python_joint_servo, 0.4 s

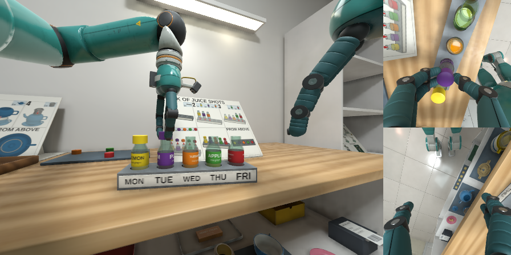R joints 126 42 -67 111 108 -96 10, 371 14 130, 0 0 -100, 0 100 0, 126, tips 0 -75 146, 12 74 147, -12 74 147. L joints -39 111 84 130 -66 94 -58, 325 319 114, -2 4 -100, -38 -93 -3, 22, tips 0 19 145, 12 -20 146, -12 -21 147. Torso joints 388. Base. Head 46 0. Camera 159 64 126, 70 72 0, 72 -70 0
right.servo_j([2.207, 0.729, -1.168, 1.943, 1.891, -1.675, 0.168])
right.gripper.move(0.126)
right.move_thumb(0.000, -0.075, 0.146)
right.move_index(0.012, 0.074, 0.147)
right.move_middle(-0.012, 0.074, 0.147)
left.servo_j([-0.675, 1.938, 1.468, 2.269, -1.155, 1.645, -1.006])
left.gripper.move(0.022)
left.move_thumb(0.000, 0.019, 0.145)
left.move_index(0.012, -0.020, 0.146)
left.move_middle(-0.012, -0.021, 0.147)
torso.move(0.388)
base.move(0.000, 0.000, 0.000)
head.move(0.799, 0.000)

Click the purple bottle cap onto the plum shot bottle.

right.servo_j([2.206, 0.728, -1.169, 1.940, 1.890, -1.675, 0.167])
left.servo_j([-0.691, 1.935, 1.438, 2.287, -1.185, 1.607, -1.006])
left.gripper.move(0.007)
left.move_thumb(0.000, -0.004, 0.136)
left.move_index(0.012, -0.004, 0.141)
left.move_middle(-0.012, 0.001, 0.139)
